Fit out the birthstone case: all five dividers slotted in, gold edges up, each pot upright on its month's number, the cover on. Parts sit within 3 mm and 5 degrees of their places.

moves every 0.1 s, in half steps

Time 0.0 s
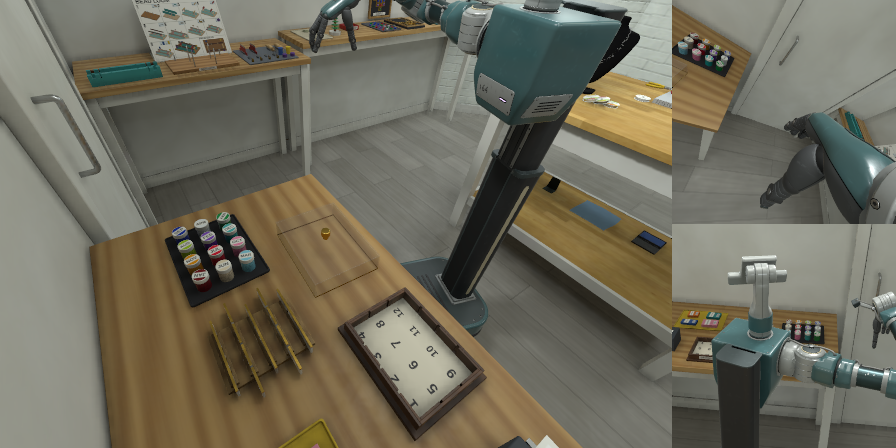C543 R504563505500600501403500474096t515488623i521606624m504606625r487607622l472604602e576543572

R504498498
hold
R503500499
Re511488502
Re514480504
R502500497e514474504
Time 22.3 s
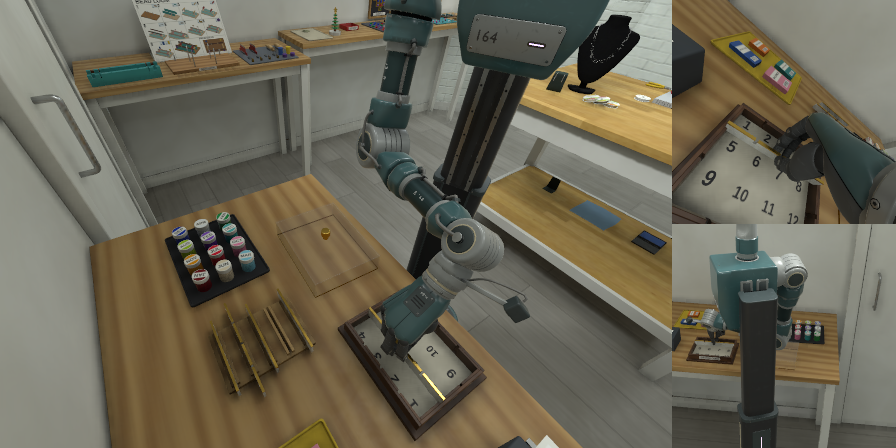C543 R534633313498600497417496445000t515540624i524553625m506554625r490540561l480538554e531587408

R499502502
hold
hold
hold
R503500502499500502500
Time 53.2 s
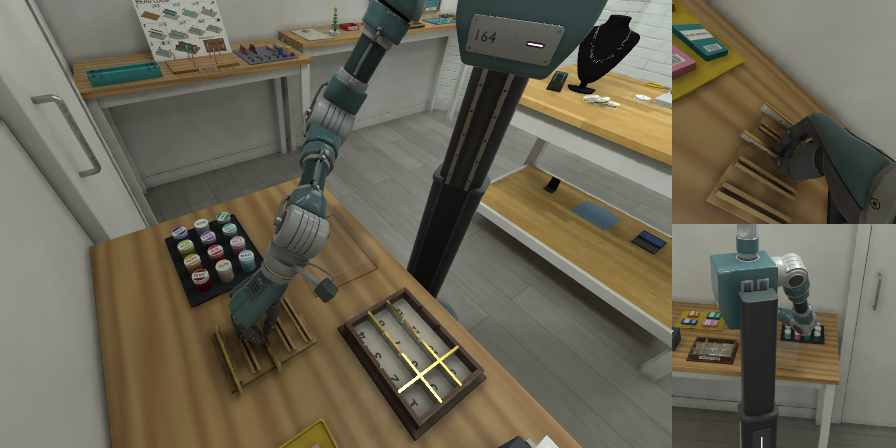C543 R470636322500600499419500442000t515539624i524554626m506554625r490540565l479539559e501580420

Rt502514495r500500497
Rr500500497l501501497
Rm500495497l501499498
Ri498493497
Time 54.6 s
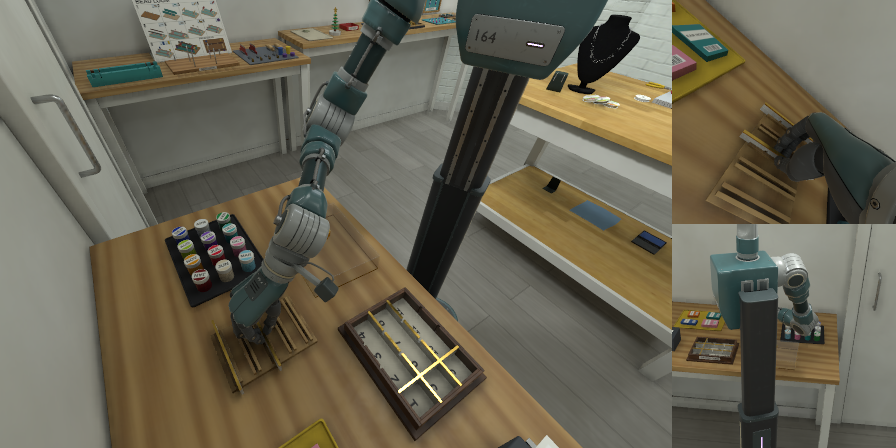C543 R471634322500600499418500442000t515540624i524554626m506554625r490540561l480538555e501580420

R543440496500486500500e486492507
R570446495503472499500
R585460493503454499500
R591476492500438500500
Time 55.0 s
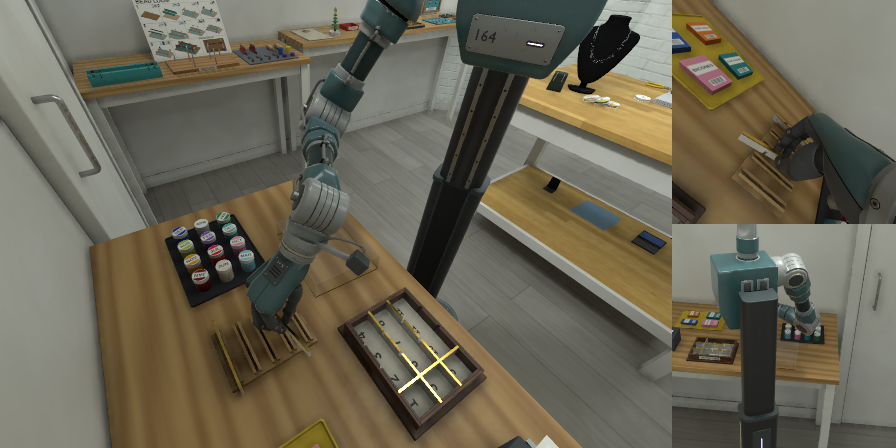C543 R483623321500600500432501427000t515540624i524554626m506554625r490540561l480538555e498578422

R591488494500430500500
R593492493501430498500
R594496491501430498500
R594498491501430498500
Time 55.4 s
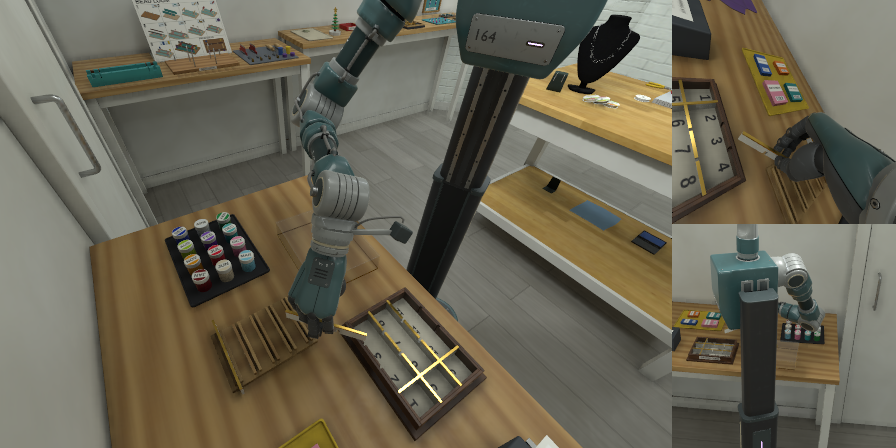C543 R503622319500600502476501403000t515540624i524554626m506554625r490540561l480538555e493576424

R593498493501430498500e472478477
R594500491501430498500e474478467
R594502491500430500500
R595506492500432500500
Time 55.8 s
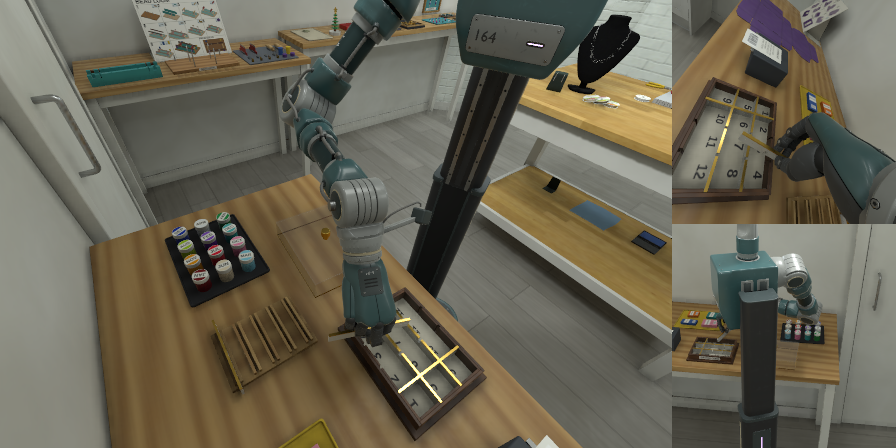C543 R522622318498600502527503404000t515540624i524554626m506554625r490540561l480538555e489572417

R593512493501442498500
R584518495499456497500
R557526496498476499500
R530530498500492500500
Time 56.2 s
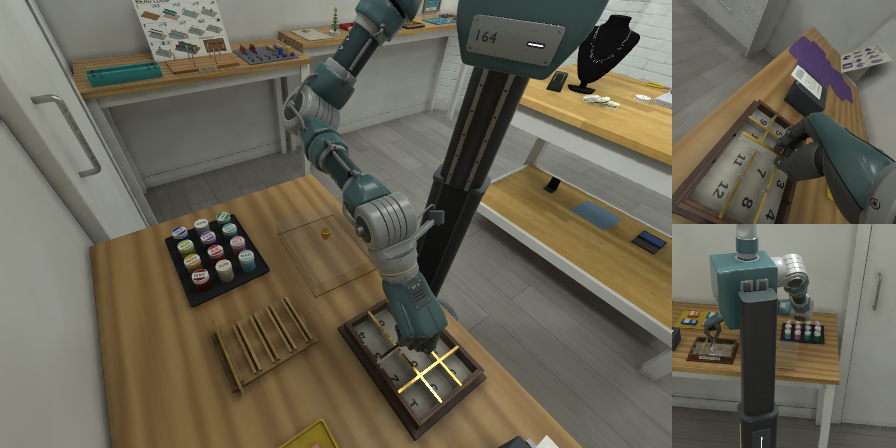C543 R539626316498600502557503418000t515540624i524554626m506554625r490540561l480538555e492572409

R512520500
R504506500500500500500
hold
hold
R503502502499502502500
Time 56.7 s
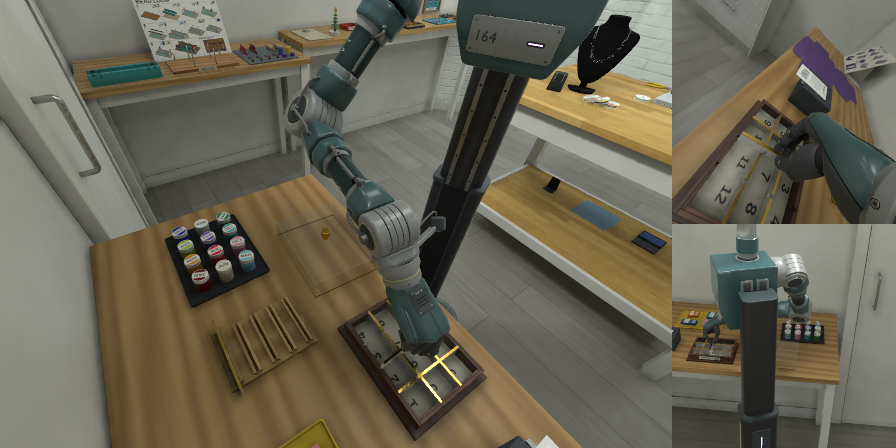C543 R540629316498600502557503418000t515540624i524554626m506554625r490540561l480538555e493573408

R503506502496508502500
R502508504495510504500
R505506503497506505500
R504502500497502505500
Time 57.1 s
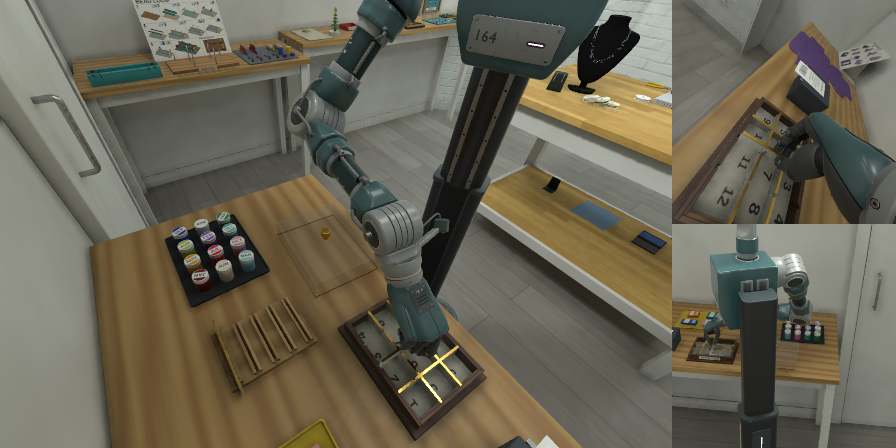C543 R540630317496600500553502415000t514540624i524554626m506554625r490540561l480538555e494574410

R506502499497504505500
R506502499
R506502499498504503500
R504502500499504502500
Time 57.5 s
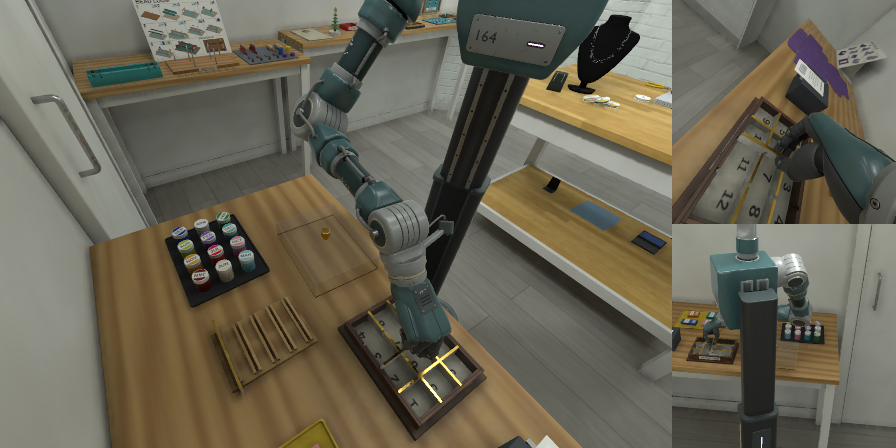C543 R540630316493600498551502414000t514540624i524553626m506555625r490540561l480538555e496575411

R504504505502502497500
R501506506503500495500
R499504502503500495500
R500504500503498495500
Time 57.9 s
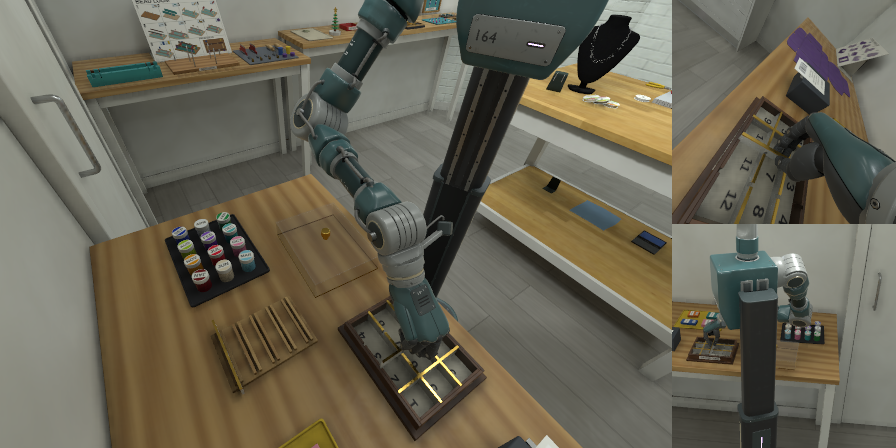C543 R540631317496600500550502413000t514540624i524554626m506555625r490540561l480538555e496575411

R501502498503496495500
R504502498502496497500
R504502498501496498500
R503502499
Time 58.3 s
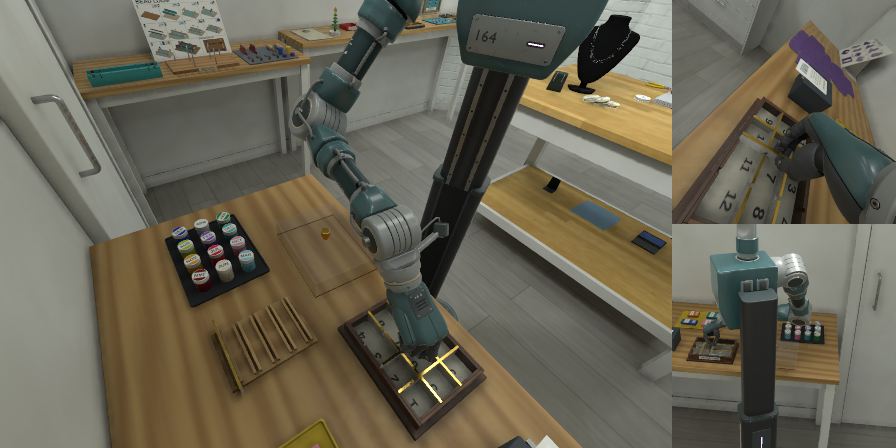C543 R540632317499600501552502415000t514540624i524554626m506555625r490540561l480538555e495574410

R501502503495500497500
R500502504492502495500
R500504504492502495500
R499502502495502497500
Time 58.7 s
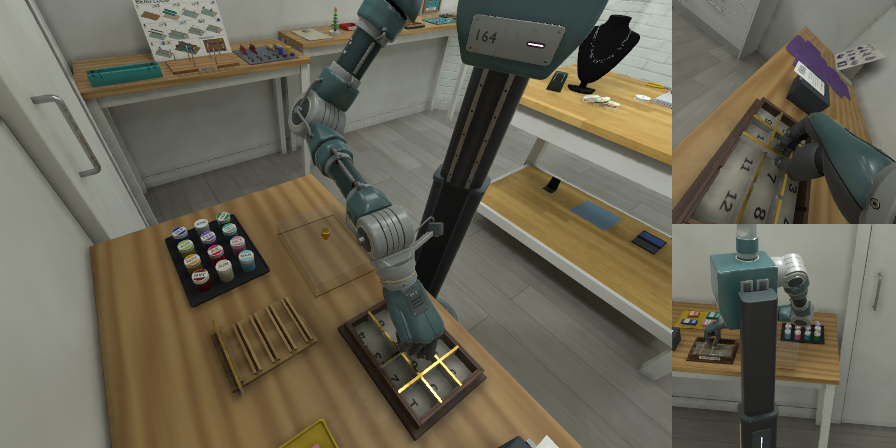C543 R540633317502600497552497415000t514540624i524554626m506555625r490540561l480538555e494575413

R500502500
R503500499498500499500
hold
R502500501
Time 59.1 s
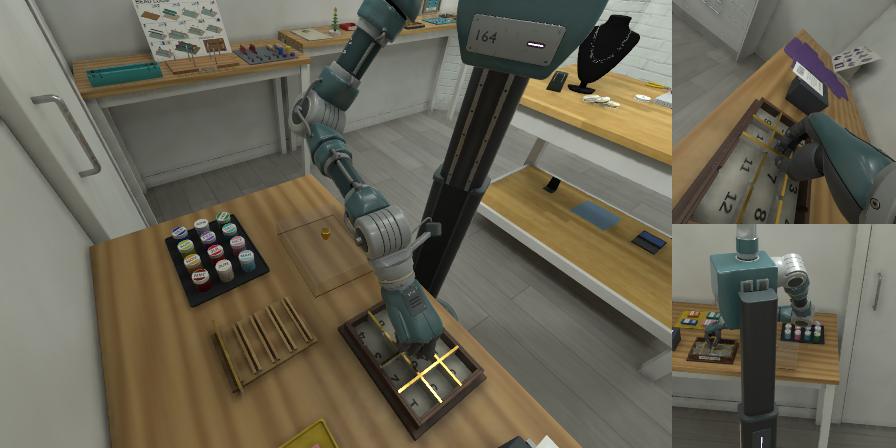C543 R540633317503600496552495414000t514540624i524554626m506555625r490540561l480538555e494575413

hold
hold
R502500501
R502504501498500499500
R502506504495500497500
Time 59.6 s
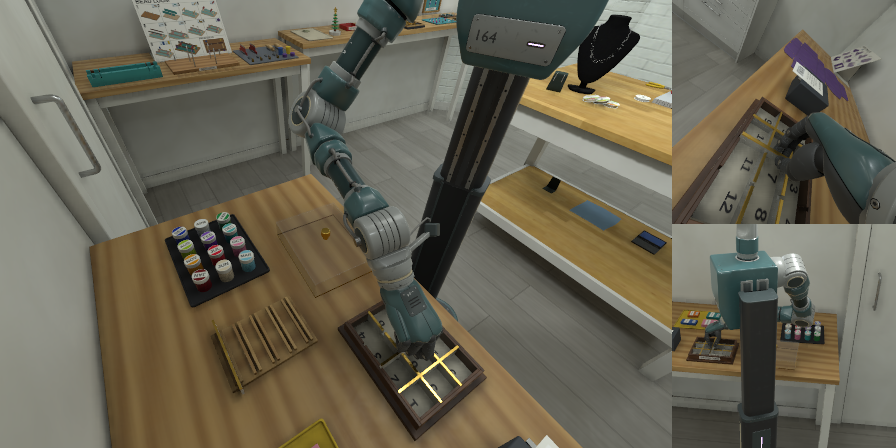C543 R540633317503600495552494415000t514540624i524554626m506555625r490540561l480538555e494575414

R502508504
R503508502
R503508499
R503508499
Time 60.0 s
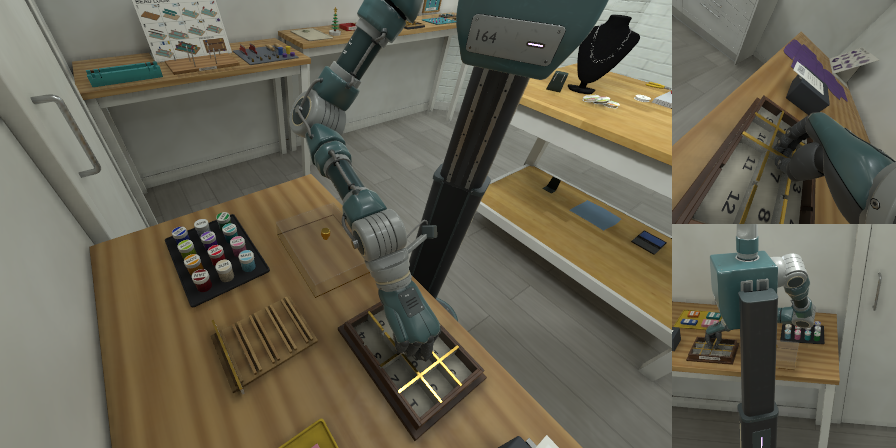C543 R540635317505600493551492415000t514540624i524554626m506555625r490540561l480538555e495575415

R502508501
R502508501
hold
hold
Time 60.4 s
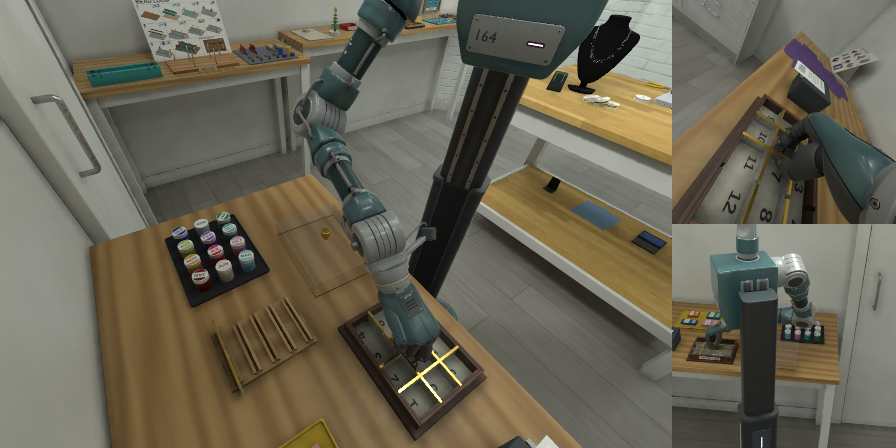C543 R540636317505600493551492415000t514540624i524554626m506555625r490540561l480538555e495576415

Rt501509497i499495498m500495498l500499500
R502500501t500503499i500498499m500498499l500499500
Rt500499500i500501500m500501500l500501500
Rt500499500i500501500l500501500
Rt500498500i499502500m500502500
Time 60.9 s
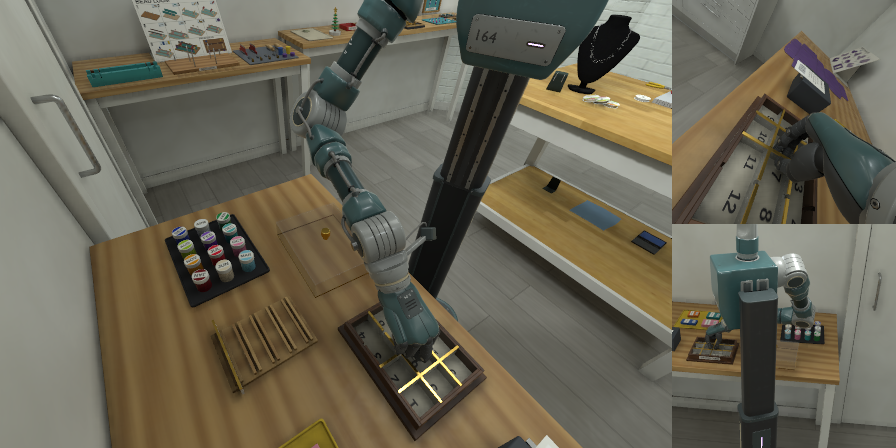C543 R540636317505600493551492415003t514538624i524555626m507556625r490540561l479538555e495576415

Rt500498500i500502500m500503500
R504494500t500496500i500504500m500504500
R503486499t500497500i500505500r500500501l501500501
R497472501i500503500r500500502l500500503
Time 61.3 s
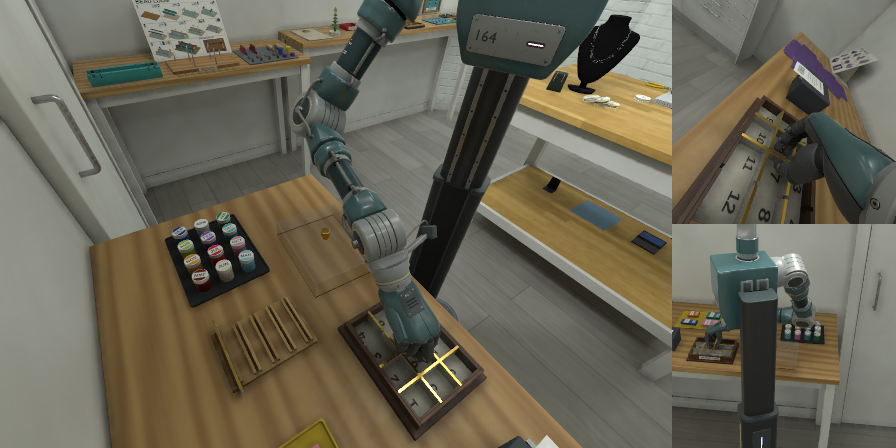C543 R540634317504600493551492415010t514535624i524560626m507560625r490540561l479538555e495575415

R484462499500502500500t501499500r500501503
R453464496500508500500r500501503l500500503
R419472496502518501500t501499500r500500502
R399482495503540499500r500500502
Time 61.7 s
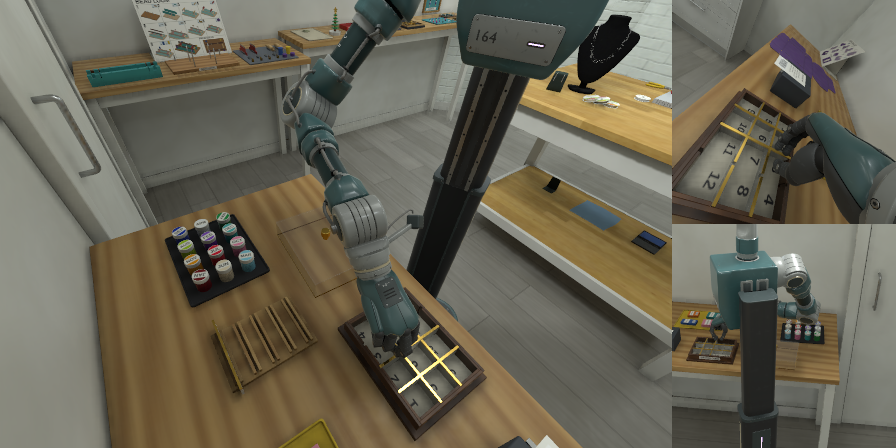C543 R527628316504600494543493410011t515534624i524560626m507560625r491540564l479538559e490572417

R394490494504558500500l500501501
R395498497503568502500
R394500494505572503500
R394500494505572503500r500500501
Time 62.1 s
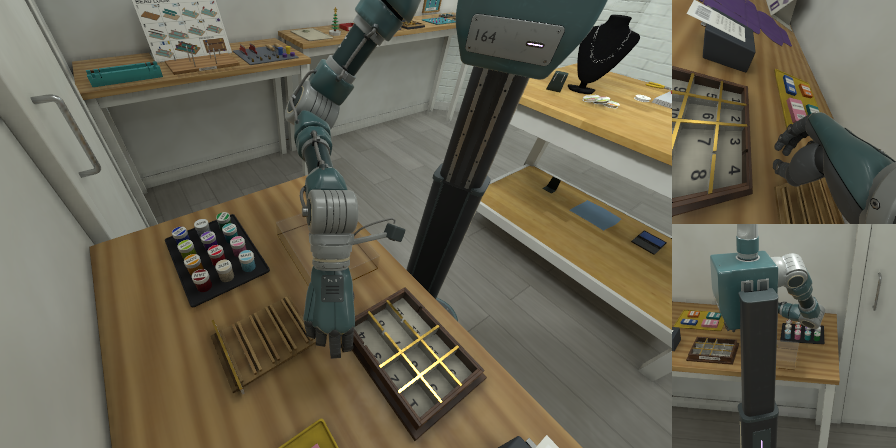C543 R506627315501600495501495400012t515534624i524560626m507560625r490541565l479539559e491574423

R394500494503570502500
R394502494504570500500
R394502494504572500500
R394502494504572500500
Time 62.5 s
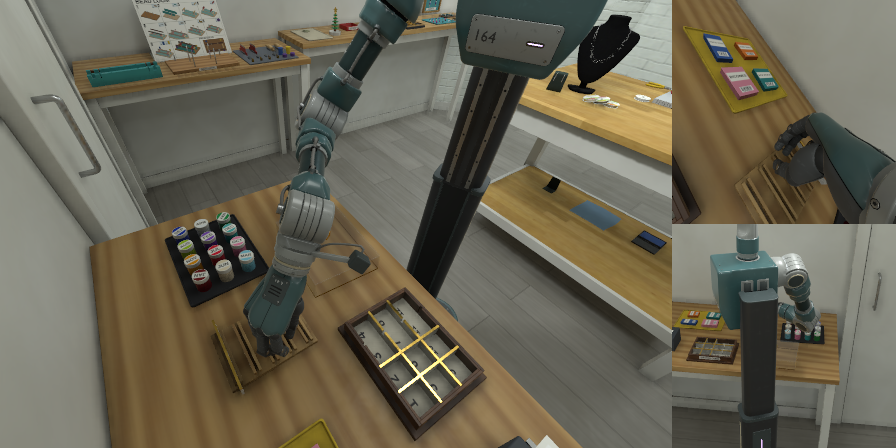C543 R480627314500600498445499416012t515534624i524560626m507560625r491541566l479539559e497577420

R394502494504568500500
R402504494503554502500
R413506494502540501500e490484456
R440510497502522501500
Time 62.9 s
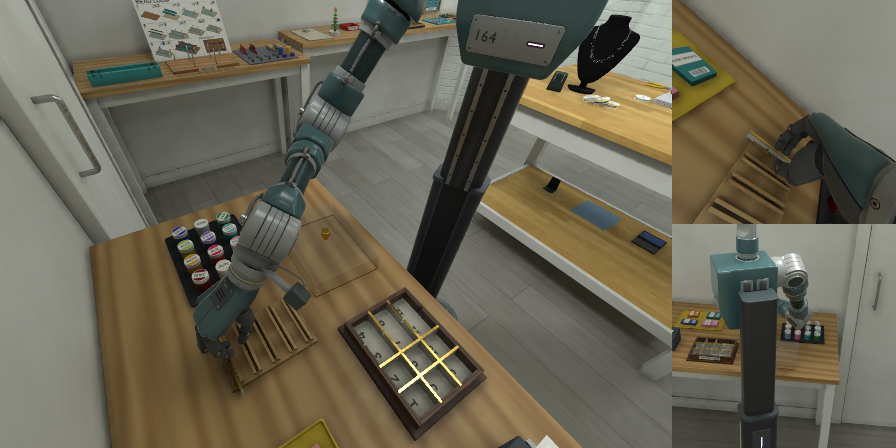C543 R461628313500600500421500439012t515534624i524560626m507560625r491541566l479539559e498576410

R466512497
R488510500
hold
hold
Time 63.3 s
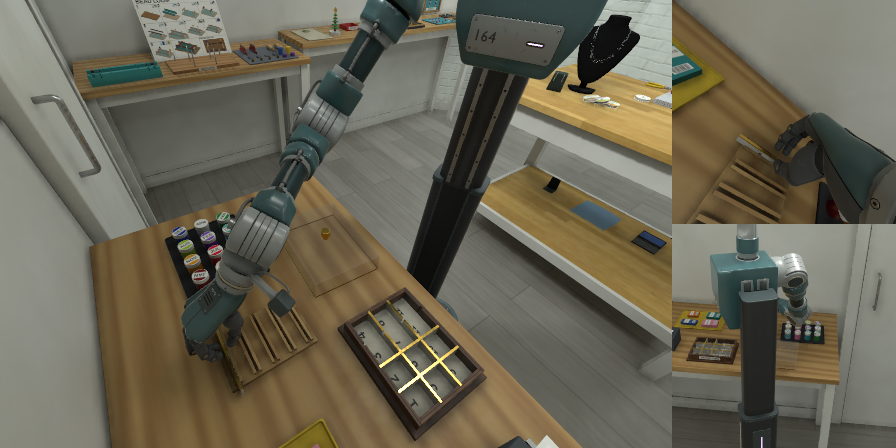C543 R456630313500600500419500442012t515534624i524560626m507560625r491541566l479539559e497575408

R503512502
R505526503
R505530503
R504522500
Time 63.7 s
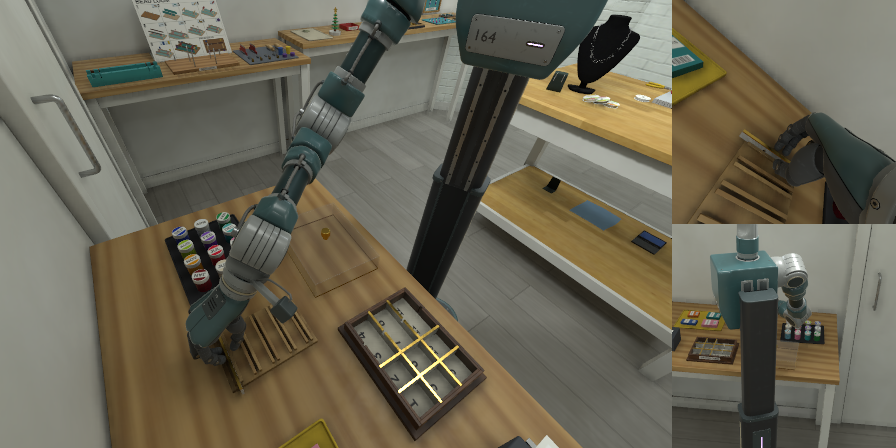C543 R456634313500600500419500442012t515534624i524560626m507560625r491541566l479539559e498576408

R502512501
hold
hold
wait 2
R503498499t500501500i500496499m500498500
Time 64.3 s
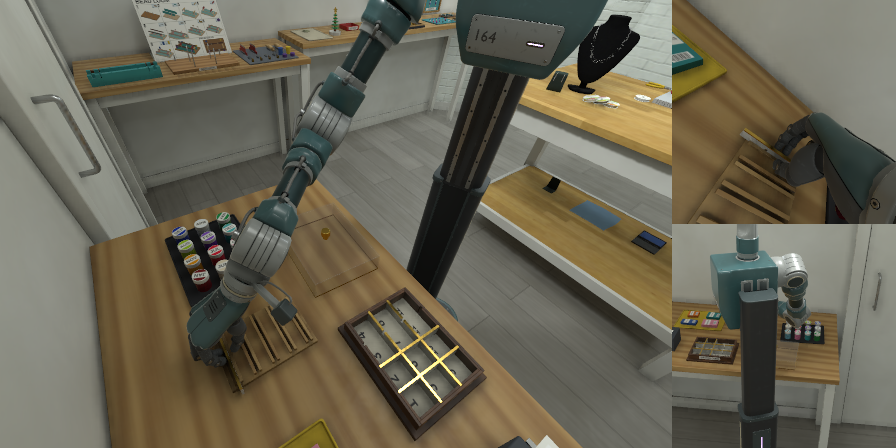C543 R456636313500600500419500442012t515534624i524560626m507560625r491541566l479539559e498576408

Rt500503500i500494499m500495500
Ri499494500
Rt500503500m500495500
Rt500503500i500496500m500495500
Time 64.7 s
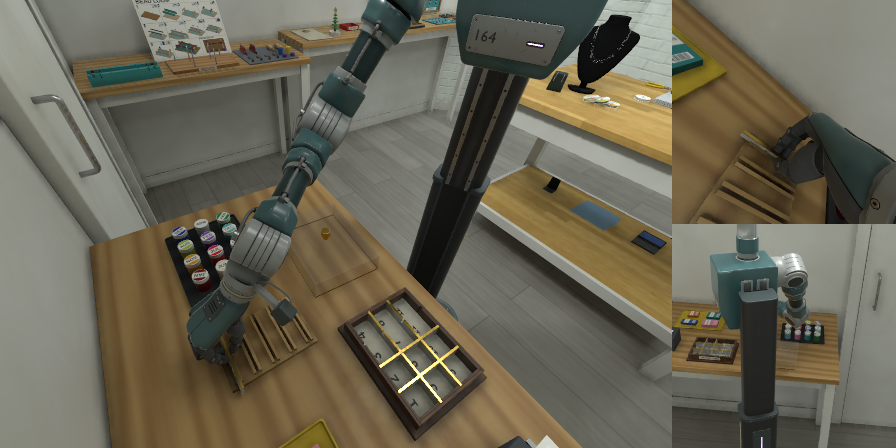C543 R456636313500600500419500442003t515537624i524555626m507555625r491541566l479539559e498576407

Rt500503500i500500499m500495500
Rt500501499i500498499m500499499
Rt501506498i499496499m499498498r500500498l500500499
R502500501t501512496i498493498m499496497r500500497l501500497
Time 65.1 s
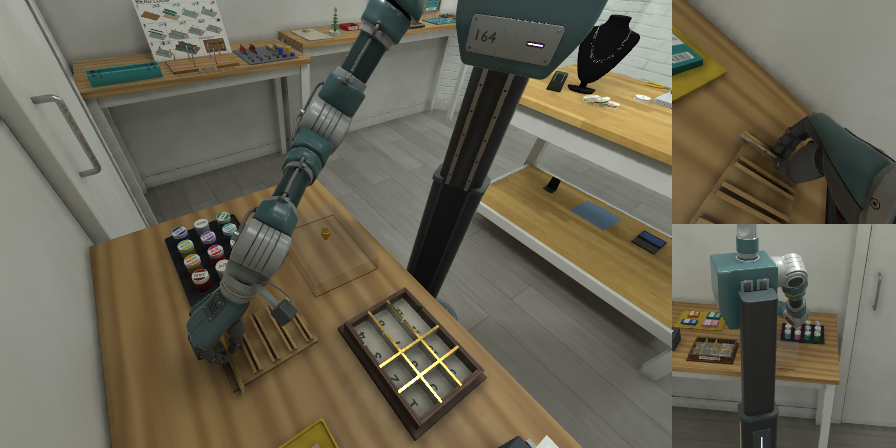C543 R456636313500600500419500442002t515537624i524554625m507554625r491541566l479539559e498576407

Rt501513496m499494497
Ri498493497r499500498
Rl501499498
hold
Rl501499498
hold
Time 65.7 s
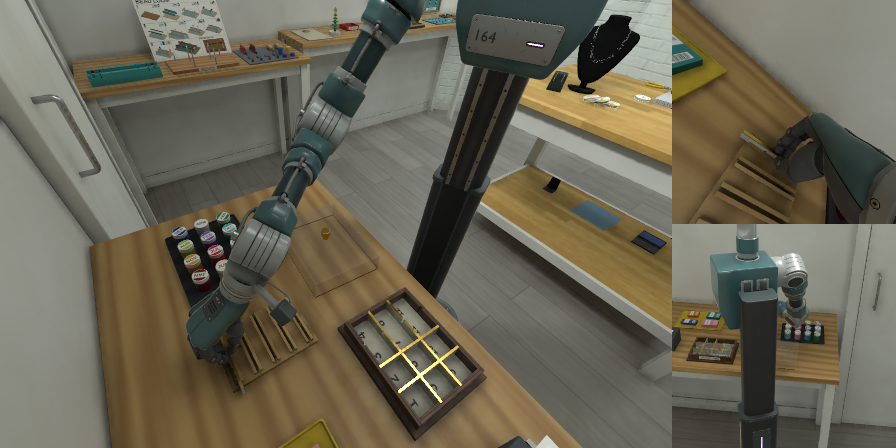C543 R456636313500600500419500442000t515538624i523553625m506553625r490540562l480538555e498576407

hold
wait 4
R506472502
R517448504500496500500
R545438507498486499500
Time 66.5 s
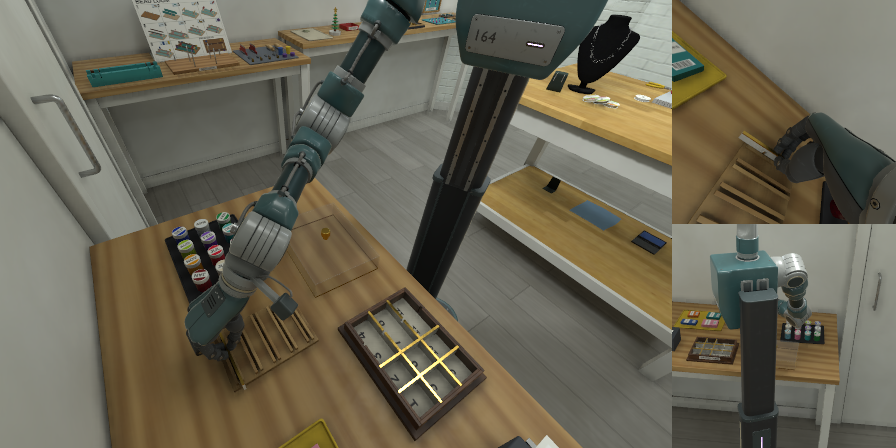C543 R457630313500600500419500441000t515539624i523553625m506553625r490540562l480538555e497576409

R575446512500474500500
R596460517500456500500
R602476518501438498500e478494553
R604488519501430498500e471486548
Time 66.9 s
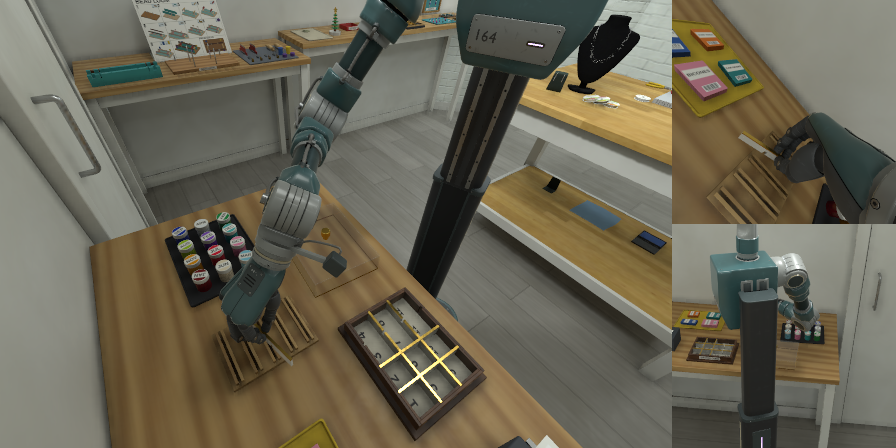C543 R473622316500600500436500423000t515539624i523553625m506553625r490540562l480538555e495576419

R604494519501428498500e472484537
R607498519501428498500e474484526
R608498517501428498500
R606498516500428500500
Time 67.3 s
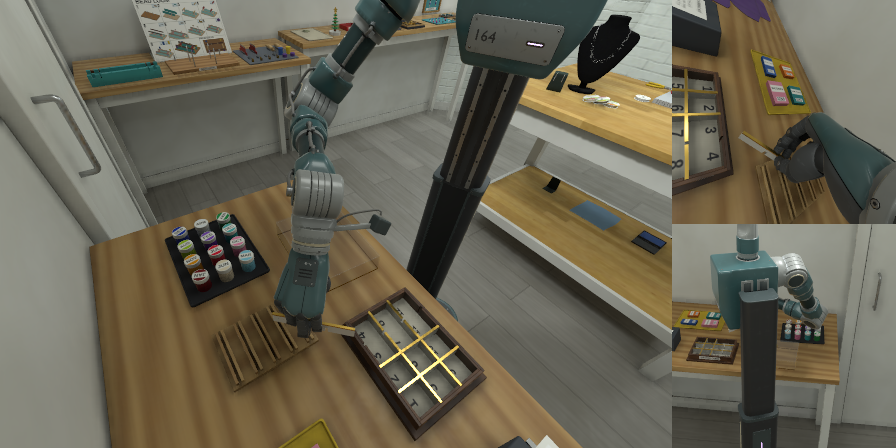C543 R498621320499600502490502401000t515539624i523553625m506553625r490540562l480538555e490573426

R606500516500428500500
R605504517501428498500
R605506517501432498500
R601514517500444500500
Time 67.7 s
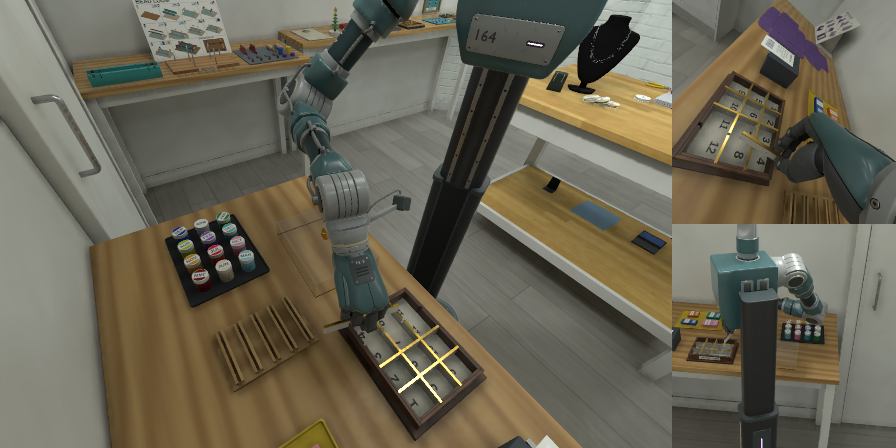C543 R517622324498600502535503406000t515539624i523553625m506553625r490540562l480538555e487571423

R591520513500458500500
R562528511500478500500
R532530506
R512520503
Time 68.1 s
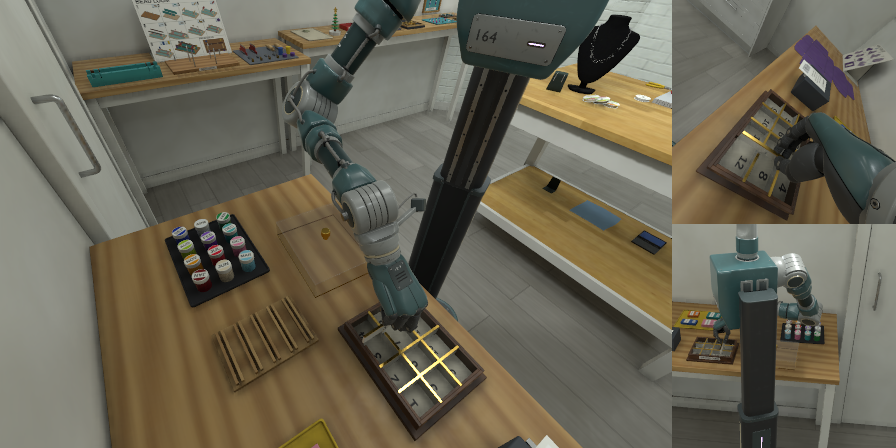C543 R533628326497600502557503418000t515539624i523553625m506553625r490540562l480538555e490573420

hold
hold
hold
R502500501500498500500
R502502501499498502500
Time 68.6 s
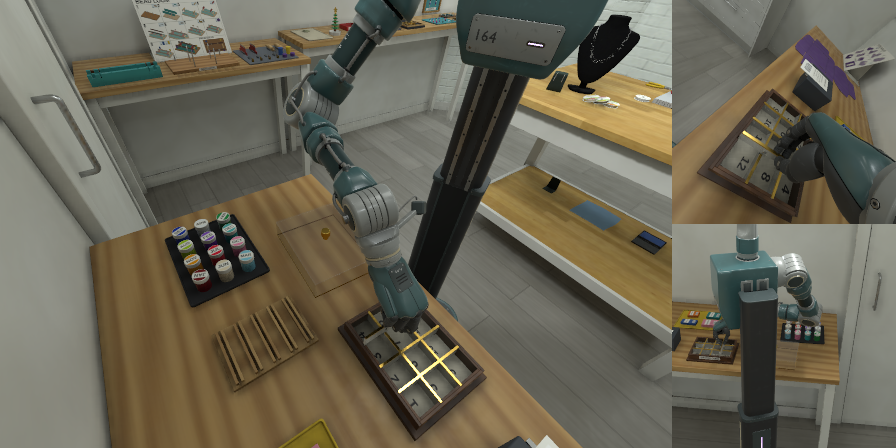C543 R534629327498600502557503418000t515539624i523553625m506553625r490540562l480538555e491573420

R502504501500498504500
R503504502498500506500
R504502500497502505500
R507500500498504503500
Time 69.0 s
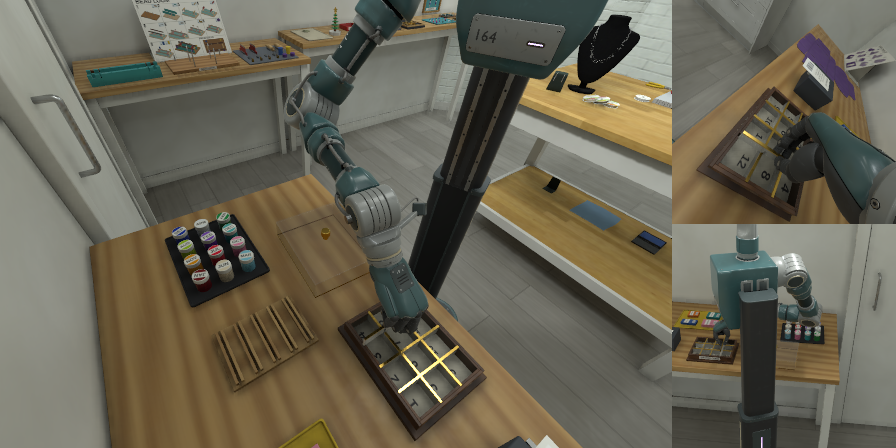C543 R534630327494600500557503418000t515539624i523553625m506553625r490540562l480538555e491574420

R506500499498504503500
R504500498498504503500
R503502499499504502500
R503504502501502498500
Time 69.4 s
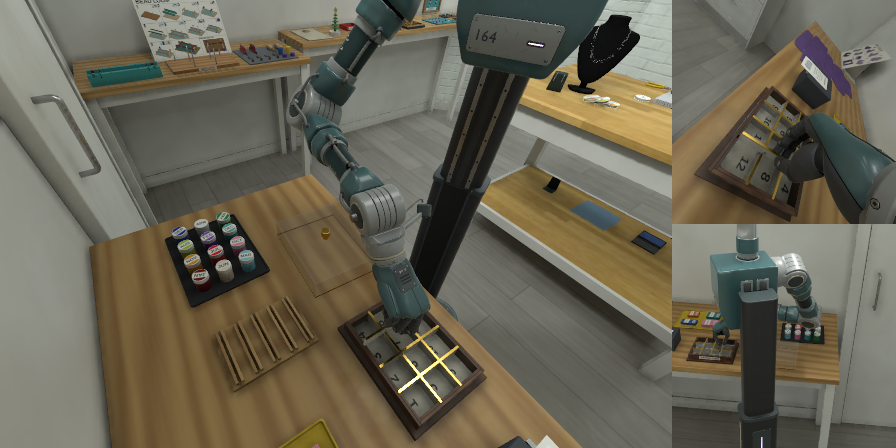C543 R534630326493600499555504416000t515539624i523553625m506553625r490540562l480538555e493575421

R504506505503500495500
R501504503504500493500
R500504500504498493500
hold
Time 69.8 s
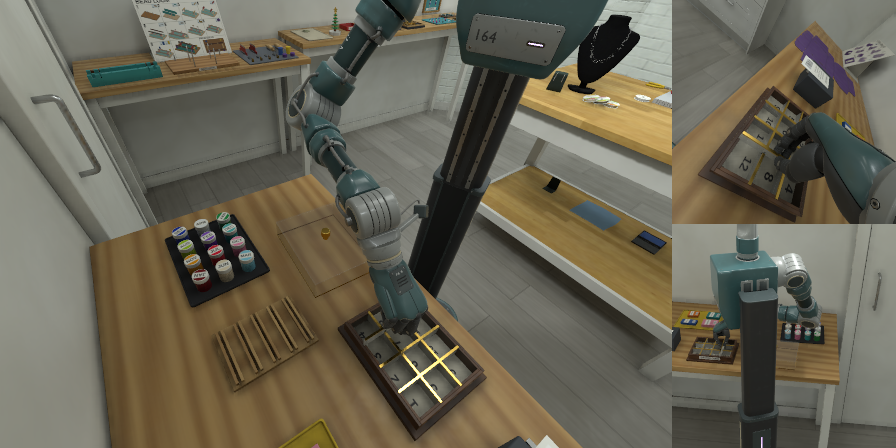C543 R534631327497600502555503417000t515539624i523553625m506553625r490540562l480538555e492574420

R504502498501496498500
R504502498501494498500
R503502499499496497500
R501502503496502495500
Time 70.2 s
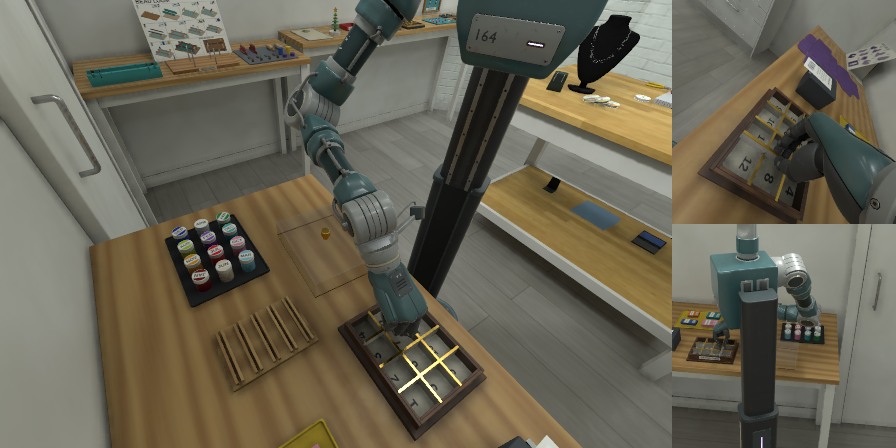C543 R534631326499600503558503418000t515539624i523553625m506553625r490540562l480538555e491574419

R498502503493504496500
R498502503492502495500
R501502503493500496500
R501504503
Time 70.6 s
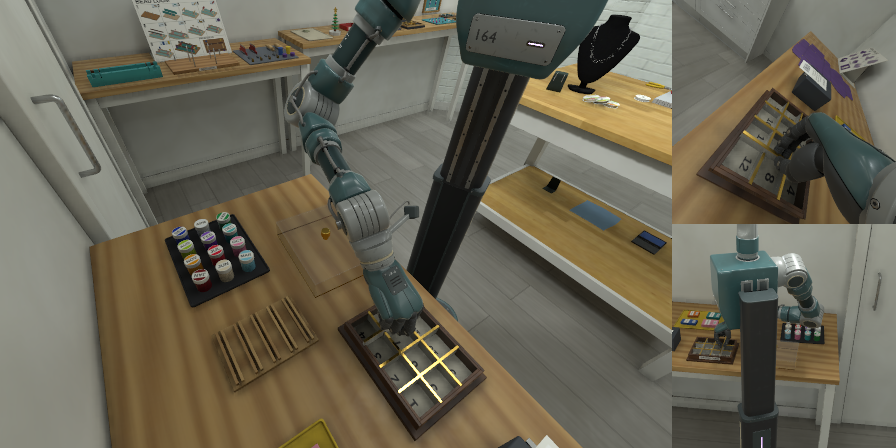C543 R533632327503600498556496417000t515539624i523553625m506553625r490540562l480538555e491574423

hold
hold
hold
hold
R503504502498500499500
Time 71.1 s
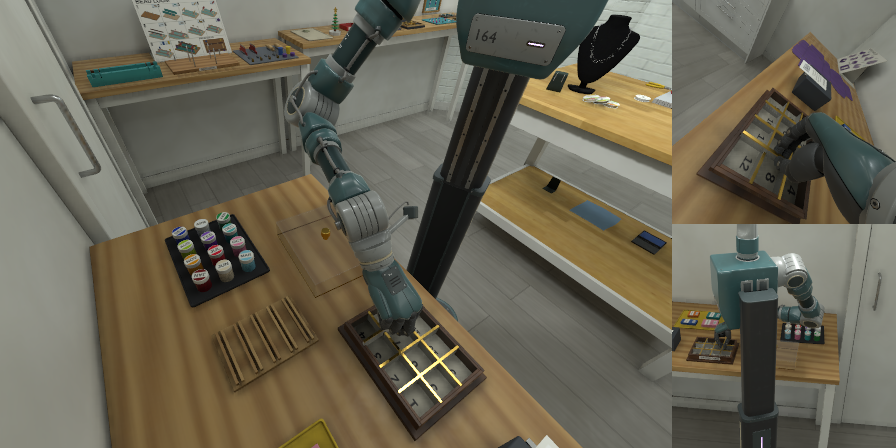C543 R533632327503600497556496417000t515539624i523553625m506553625r490540562l480538555e491574423

R503508502
R503510502
R503508499
R502508501
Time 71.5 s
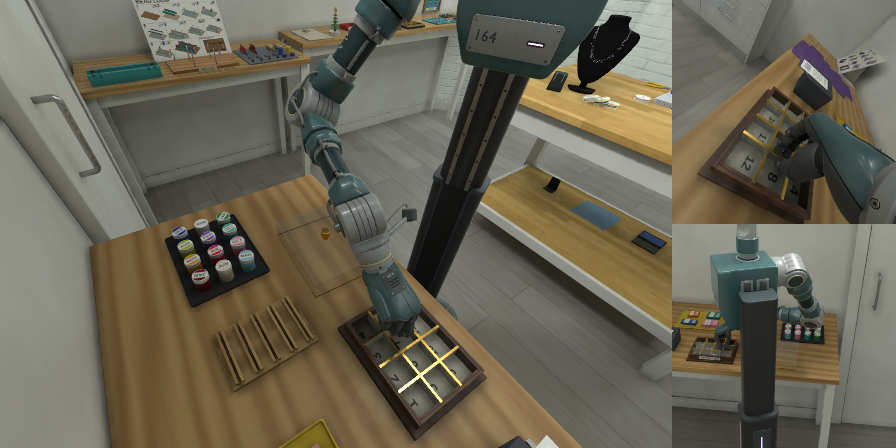C543 R534634327503600497556495417000t515539624i523553625m506553625r490540562l480538555e492574423

R502508501
R503508502
R504506500499500502500
hold
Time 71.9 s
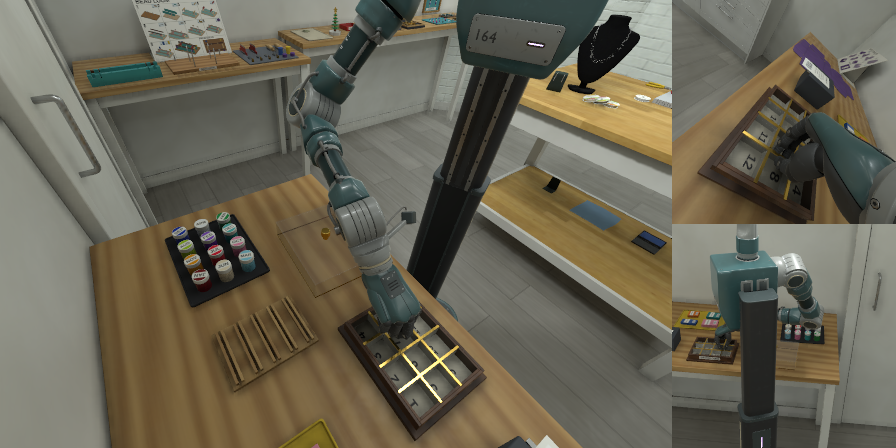C543 R534636327503600496556495418000t515539624i523553625m506553625r490540562l480538555e492575423

hold
R502500501t501508497i499495498m500496498l499500500
Rt500503499i500498499m500499499l500500499
Rt500499500i500501500m500501500l501500500
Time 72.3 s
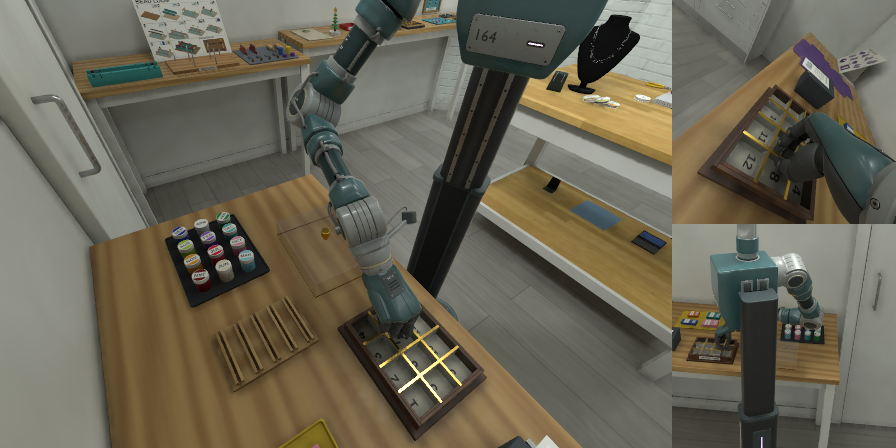C543 R534636327503600496556495417001t515538624i524554625m506554625r490540562l479538554e492575423

Rt500499500i500501500m500501500l501500500
Rt500498500i500502500m500502500
R503498499t500498500i500502500m500502500
R503492499t500497500i500503500m500503500
R503486499i500504500m500504500r500500501l500500501
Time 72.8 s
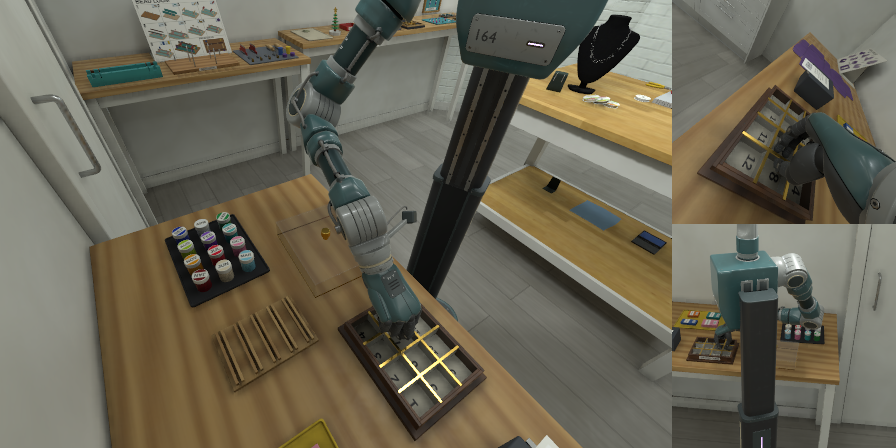C543 R534635327503600496556495418007t515535624i524557625m506557625r490541563l479538555e492575423

R502474501r500500502l500501503
R502460501m500503500
R503448499i500501500r500500502l500501503
R503446499r500500502
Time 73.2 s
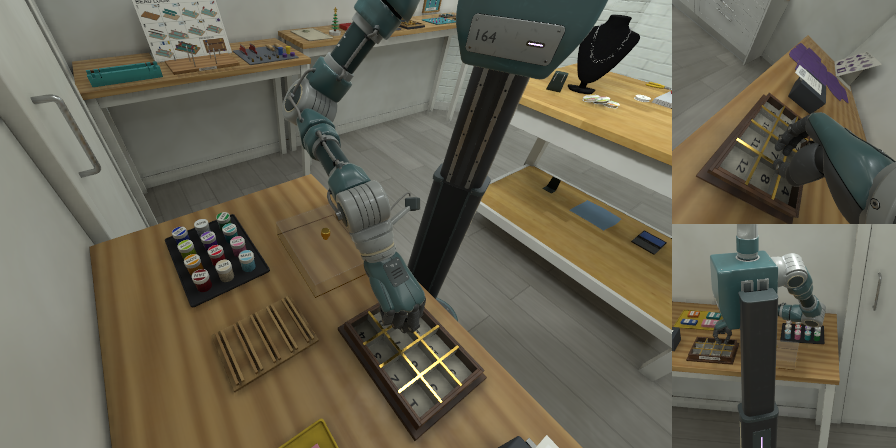C543 R534628327503600496556495418011t515534624i524560625m506560625r490541565l479539558e490573424

R503456499
R502468501l500500501
R502482501
hold
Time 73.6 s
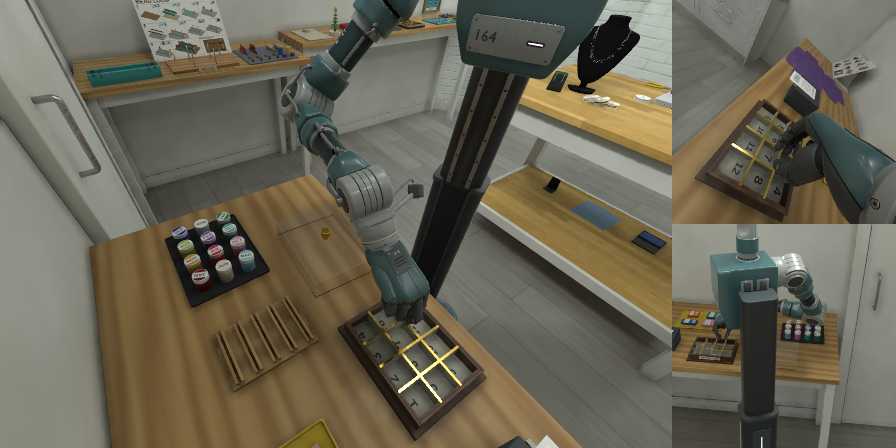C543 R533620327503600496556495418011t515534624i524560625m506560625r490541566l478539559e488572423

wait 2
Rt500498501i500503501m500499500
Rt500489503i500514503m499494496
Rt500473503i497529503m499482476
Rt500462500i494538499m500484461
